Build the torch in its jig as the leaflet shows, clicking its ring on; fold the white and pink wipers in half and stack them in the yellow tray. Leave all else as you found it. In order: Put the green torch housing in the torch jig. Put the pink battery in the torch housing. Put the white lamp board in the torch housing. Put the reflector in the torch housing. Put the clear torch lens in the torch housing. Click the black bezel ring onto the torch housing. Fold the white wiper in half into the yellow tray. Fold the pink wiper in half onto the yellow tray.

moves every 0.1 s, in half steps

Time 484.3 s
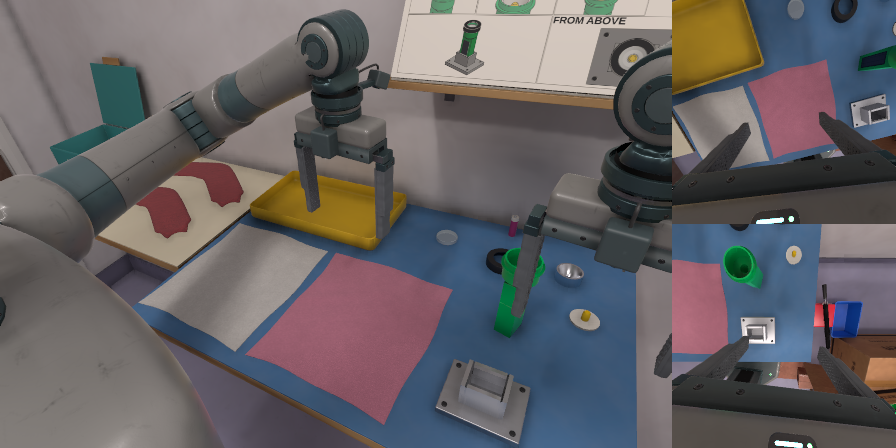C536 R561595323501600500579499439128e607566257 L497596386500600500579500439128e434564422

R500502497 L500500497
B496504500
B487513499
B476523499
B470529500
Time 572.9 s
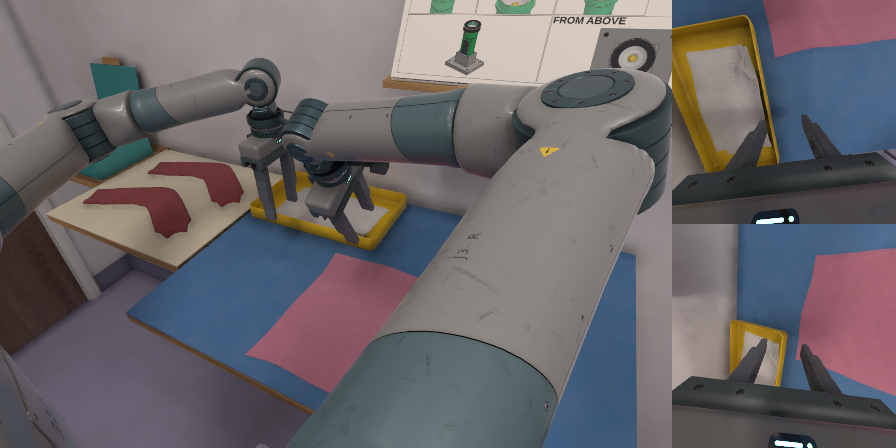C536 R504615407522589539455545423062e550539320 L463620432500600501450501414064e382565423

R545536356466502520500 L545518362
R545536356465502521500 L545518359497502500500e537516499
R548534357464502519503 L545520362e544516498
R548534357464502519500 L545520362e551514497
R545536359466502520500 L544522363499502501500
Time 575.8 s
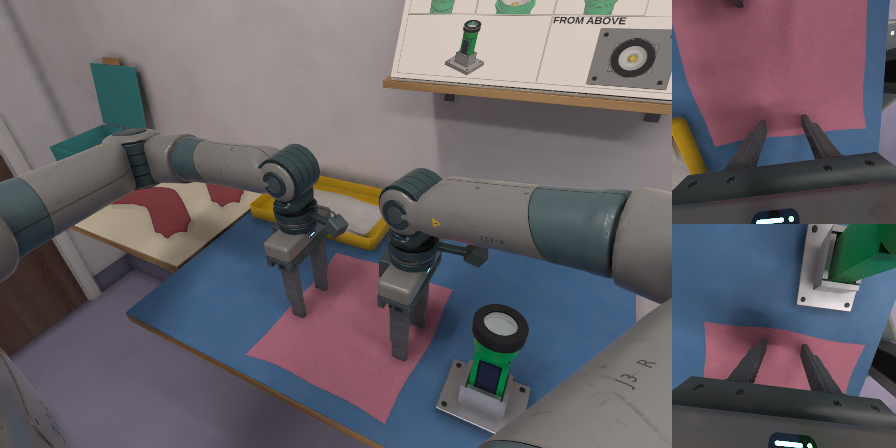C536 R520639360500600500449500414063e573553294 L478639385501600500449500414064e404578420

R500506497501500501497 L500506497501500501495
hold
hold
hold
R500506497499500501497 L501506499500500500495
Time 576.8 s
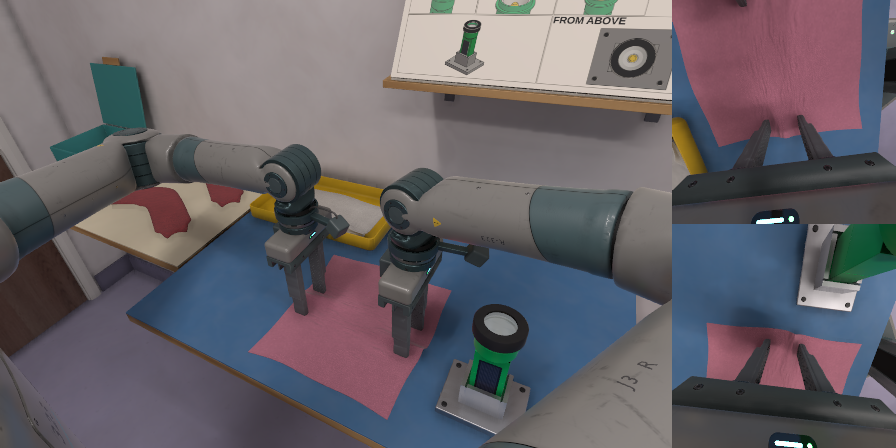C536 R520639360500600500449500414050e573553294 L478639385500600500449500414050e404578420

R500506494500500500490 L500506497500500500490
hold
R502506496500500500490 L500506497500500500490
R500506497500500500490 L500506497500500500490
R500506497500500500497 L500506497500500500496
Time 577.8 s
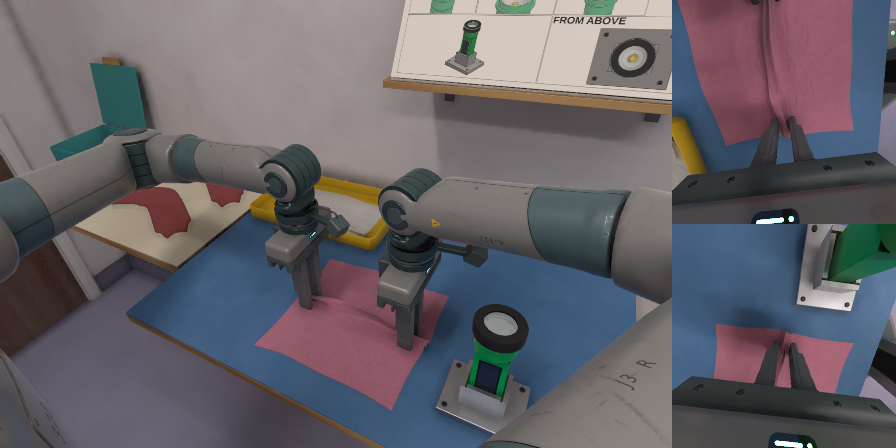C536 R519639360500600500449500414019e573553294 L478639385500600500449500414020e404578420

hold
L500504497
R503506497500500503491 L500504497500500500491
R503504497
hold
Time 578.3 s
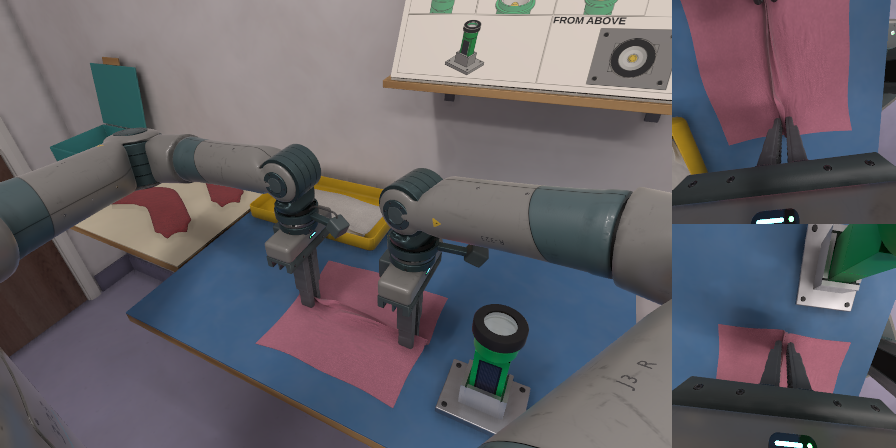C536 R519639360500600500449500414010e573553294 L478639385500600500449500414009e404578420

R502504496500500500500
R502504496500500500497
hold
R500504497500500500495
L500502497
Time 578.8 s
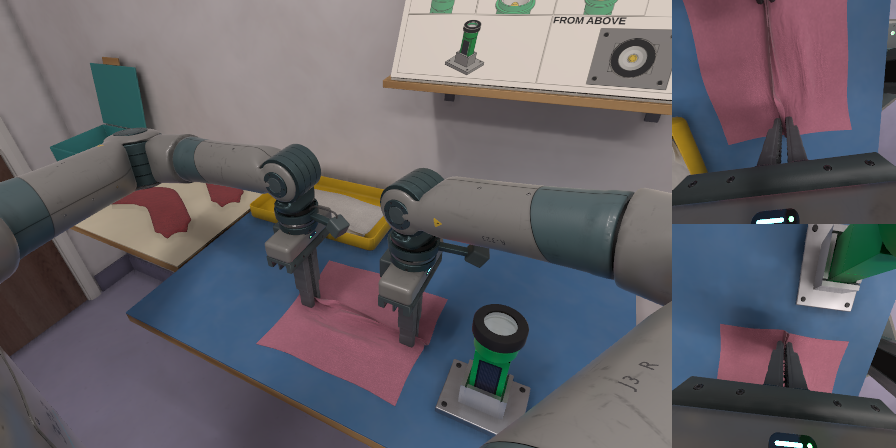C536 R519639360499600500449500414003e573553293 L478639385500600500449500414009e404578420

hold
hold
L499502499500500500495
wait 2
L500504500
R502502496
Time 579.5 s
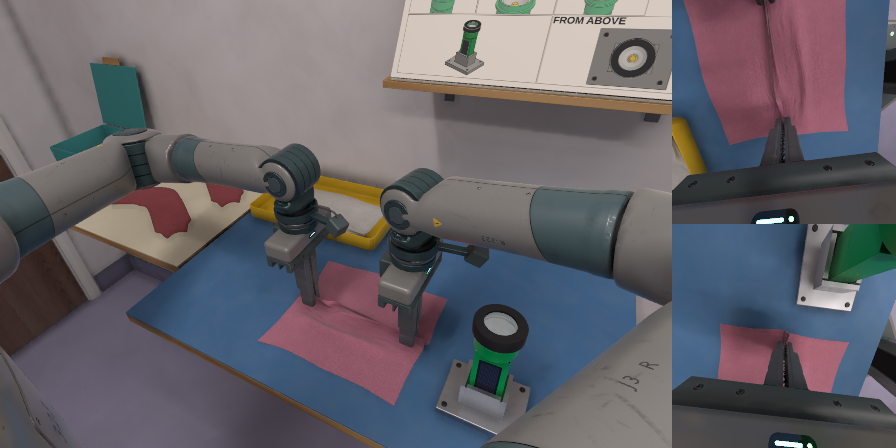C536 R519639360500600500449500414003e573553293 L478639385500600500449500414003e404578420

hold
L499502499
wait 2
R501470501504500496500 L499470501506500497500
R501436504510500493500 L498436504512500495500
R501400507516500491500 L498400507516500491490
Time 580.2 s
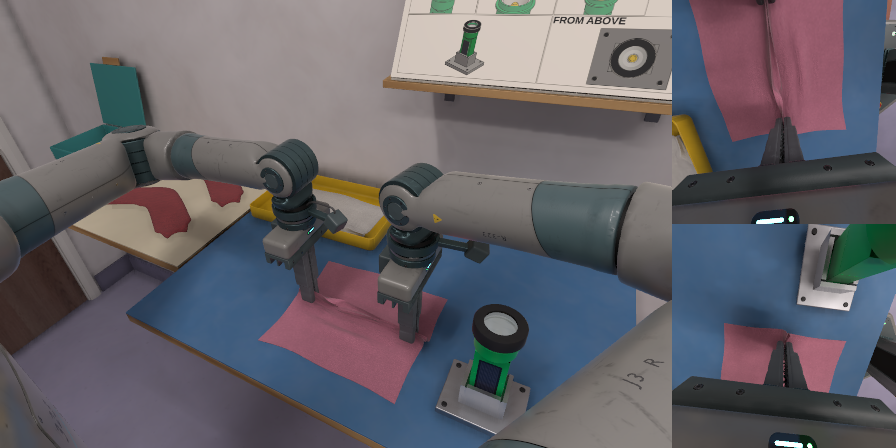C536 R520635360501600502449502414003e574551293 L478635385502600502449503414003e404575421

R500382508519500488500 L497380508519500491500
R498374513519500488500e481416506 L498372513520500490500
R496372522520500487500e477412510 L495372521522500488500e467396505
R491382543522498486500e465418527 L489380545523500487500e444390507
R484396571525498486500e452430549 L481394571523500487500e419408506
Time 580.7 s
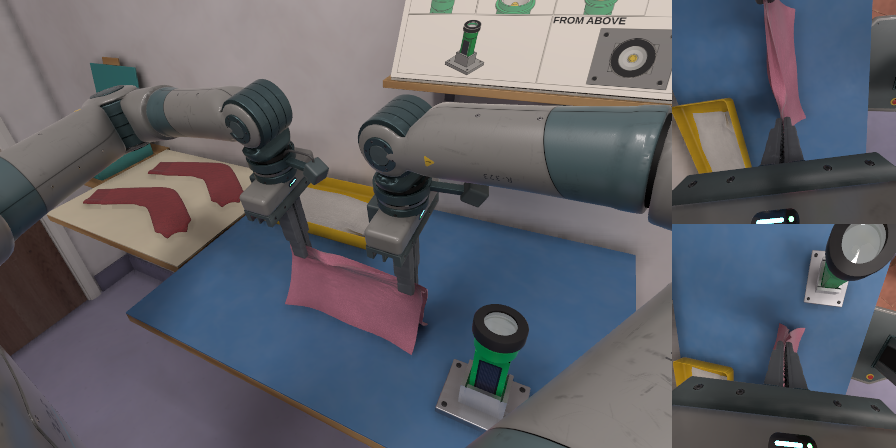C536 R519610365509598516450519416003e572535290 L477611390510598516450519415003e402557422

R475424601523498487500 L474422602523498487500e399444505
R468450626522500488500 L468450626522498488500e384480506
R466472639522500488500 L463472638520498490500
R464484645522500488500 L463484644520500490500
R464490645522500488500 L463488644522500488500
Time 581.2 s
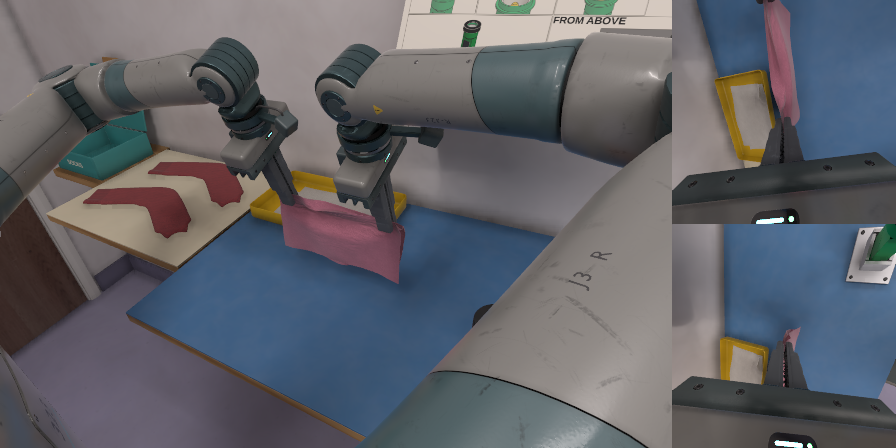C536 R513599389517594530452535419003e561529305 L471600414518594530453535419003e384550423

R464492645522500488500 L463490644522500488500
R464492645522498488500 L462490645522498488500
R466492647522498488500 L462490645520498490500
R466492647522498488500 L462488645520498490500
R471494647522500488500 L467488646520498490500
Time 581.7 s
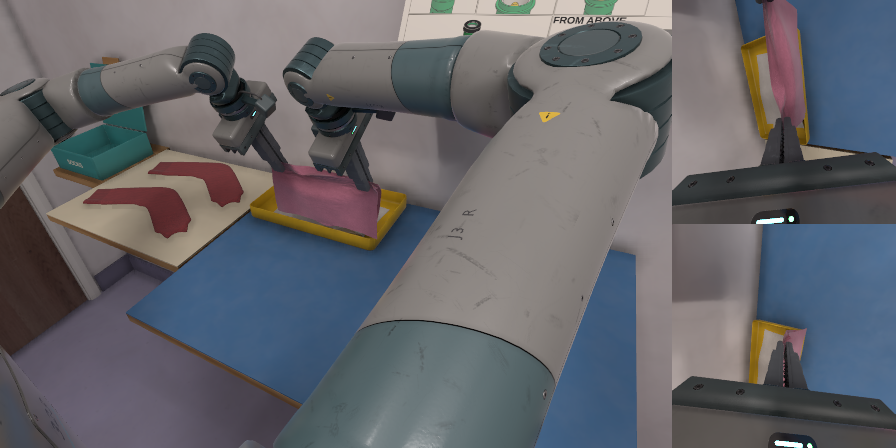C536 R506597420524588542456548424003e544531323 L464597444525588542457548424003e367554421

R486496645522498488500 L483492645520498490500
R506498643519500488500 L503496643520500490500
R529502636518498490500 L527500637520500490500
R549508628516500491500 L546506628519500491500
R558522615513500494500 L555518615
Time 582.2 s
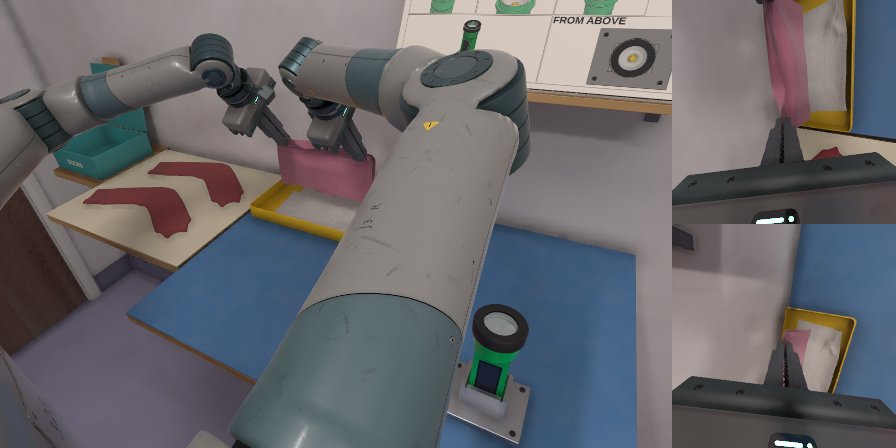C536 R507597449530581551460559430003e527538336 L464597473530580552460560430003e365558421

R560534602 L556530603
R539554561 L538552563
R511576509 L511574512
R481588455 L480586457e448544490
R459588416 L459586416e421538485
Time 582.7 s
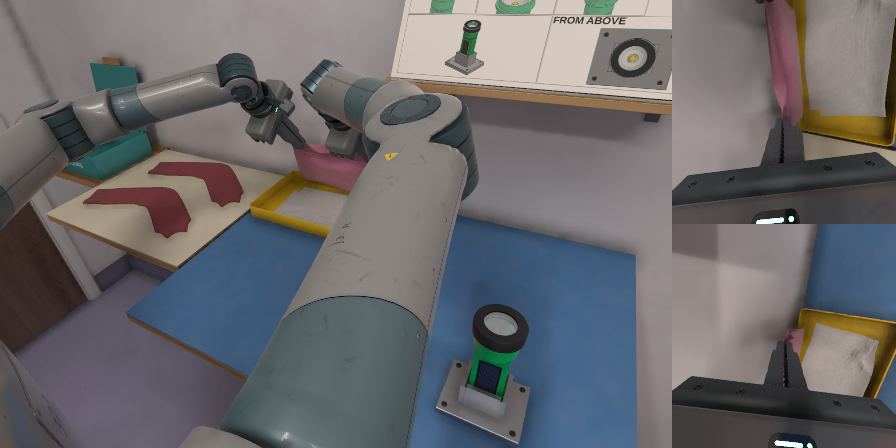C536 R512608460531578554461563433003e521548340 L470608484531578555461563432003e370564422

R451584401e536514486 L450582403
R452584406e523516490 L452582408
R459582419 L459582421
R467582430 L465582432
R473574443 L473572443
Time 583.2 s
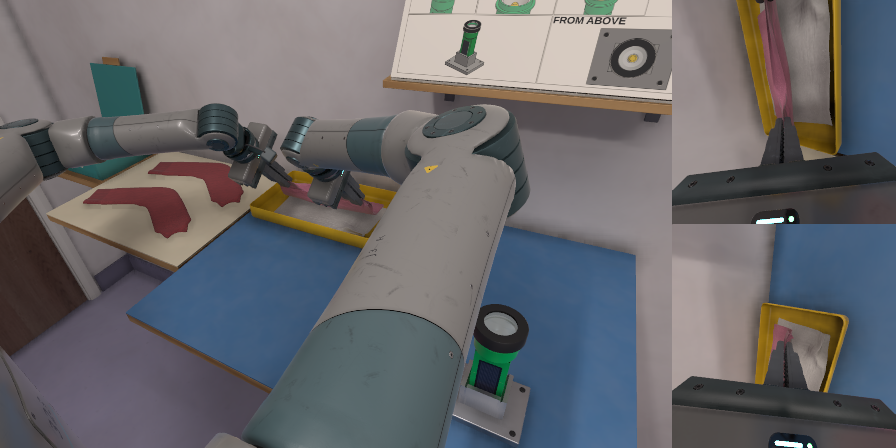C536 R503624443531578555461563433003e531550336 L460624467531577555462563433003e357570419

R478560455500500500500 L478560455
R486540467 L485540468
R493524480 L493524480
hold
hold
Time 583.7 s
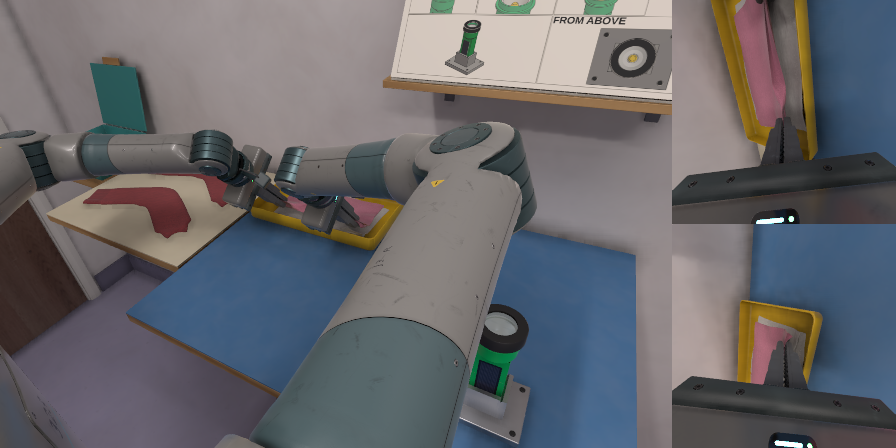C536 R500632437531578555461563433003e532554335 L457632461531578555461563432003e354574418

L500500497
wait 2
R501498499 L501498499
R507490505 L505490506
R509480510500500500527 L508480512500500500527
R508470509 L507470510
R504462502500500500534 L504462502500500500540
